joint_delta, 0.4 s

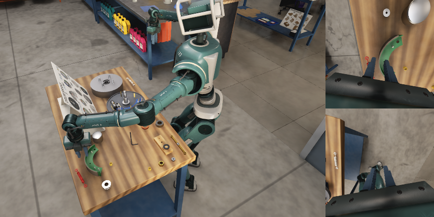R joints 97 75 -79 112 -80 106 -122, 385 -358 204, -1 1 -100, -33 -95 -1, 22. L joints 91 69 -98 52 95 -84 -78, 463 613 75, 0 -1 -100, -88 -47 0, 24. Torso joints 385. Base. Camera -56 1154 947, 18 -72 -67, -97 -24 1

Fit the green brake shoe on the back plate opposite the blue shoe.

R499501499500499499499500 L472489463489532551496500 T501
